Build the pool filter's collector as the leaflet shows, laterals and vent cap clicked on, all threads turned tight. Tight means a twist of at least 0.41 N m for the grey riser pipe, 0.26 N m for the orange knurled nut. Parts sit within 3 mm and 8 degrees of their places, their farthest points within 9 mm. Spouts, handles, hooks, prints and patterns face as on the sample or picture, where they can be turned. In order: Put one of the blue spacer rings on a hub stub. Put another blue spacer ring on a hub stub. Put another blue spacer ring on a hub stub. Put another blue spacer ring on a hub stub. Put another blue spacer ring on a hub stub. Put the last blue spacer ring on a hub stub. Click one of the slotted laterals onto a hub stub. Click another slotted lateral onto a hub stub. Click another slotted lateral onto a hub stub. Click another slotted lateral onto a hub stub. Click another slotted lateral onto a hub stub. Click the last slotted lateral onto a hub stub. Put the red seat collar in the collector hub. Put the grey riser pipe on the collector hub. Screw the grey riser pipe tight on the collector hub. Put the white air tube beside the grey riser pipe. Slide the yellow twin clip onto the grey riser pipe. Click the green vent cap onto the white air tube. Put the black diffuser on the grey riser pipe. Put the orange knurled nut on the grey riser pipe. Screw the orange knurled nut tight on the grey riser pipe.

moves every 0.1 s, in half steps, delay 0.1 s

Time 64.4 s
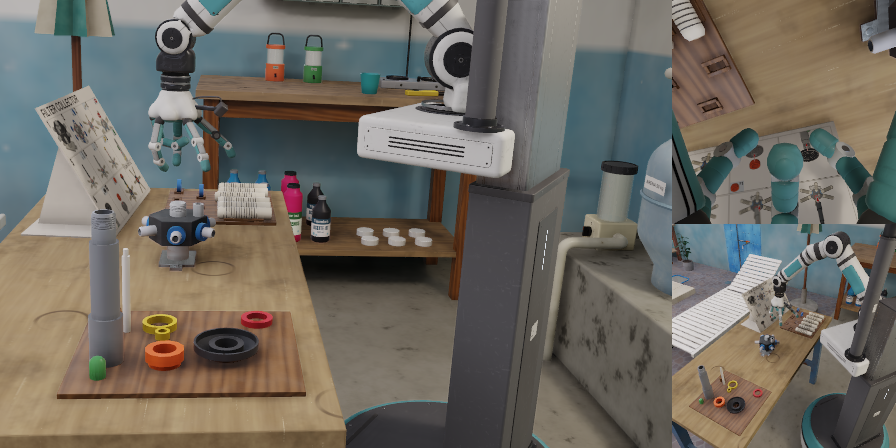C516 R425584650500600500409500459098t500381627i610464630m519525646r513483593l471490646e505458647

R509506613500486500500
R511518612502484499500
R510532611503484501500
R510540606501486502500
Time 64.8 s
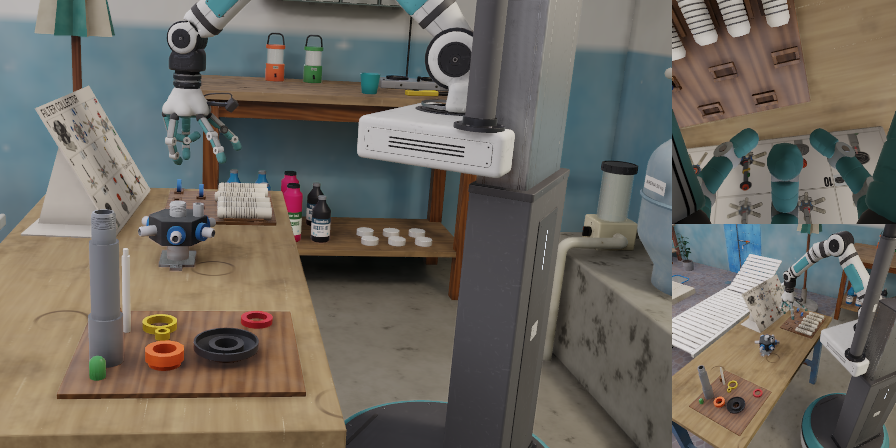C516 R427587675500600500414500448098t500381627i610464630m519525646r513483593l471490646e505459658

R510544606500486500500
R510544606502486499500
R510542602503486501500
R508540595501486502500
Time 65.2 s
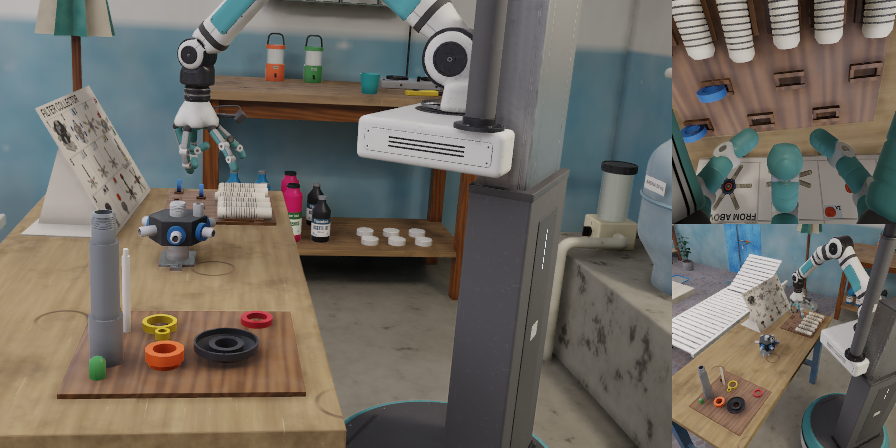C516 R429597698500600500421500439098t500381627i610464630m519525646r513483593l471490646e501467669

R508534582501488502500
R508528566500492500500
R507518546502494499500
R505512529503496501500
